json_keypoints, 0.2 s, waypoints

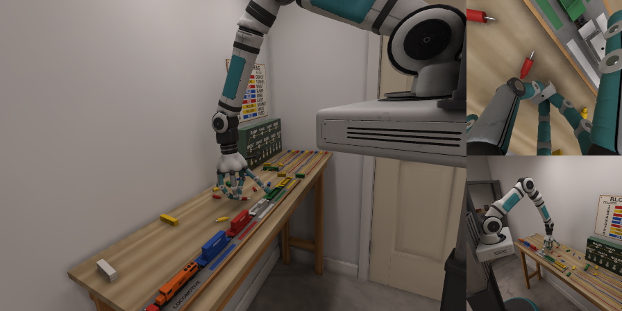R 514 168 42, -6 -2 -100, -28 96 0, 15, tips 0 -15 147, 108 -35 134, 9 12 147, -10 13 147, -109 -35 133. Base. Camera -109 619 370, 78 -57 -24, -60 -79 -9
{"arm": {"points": [521.7, 169.9, 162.1, 518.8, 150.7, 42.4, 509.2, 184.5, 42.4], "thumb": [0.0, -15.5, 147.3], "index": [107.8, -34.8, 133.7], "middle": [8.7, 12.4, 146.7], "ring": [-9.6, 13.0, 146.9], "little": [-109.0, -35.3, 132.8]}, "base": [0.0, 0.0, 0.000]}

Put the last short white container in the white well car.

{"arm": {"points": [498.9, 168.8, 181.3, 491.8, 157.8, 61.6, 492.2, 177.9, 61.4], "thumb": [0.0, -12.0, 145.7], "index": [105.5, -34.8, 135.6], "middle": [7.0, 10.0, 146.0], "ring": [-9.3, 11.0, 146.0], "little": [-109.1, -35.1, 132.7]}, "base": [0.0, -0.1, 0.000]}
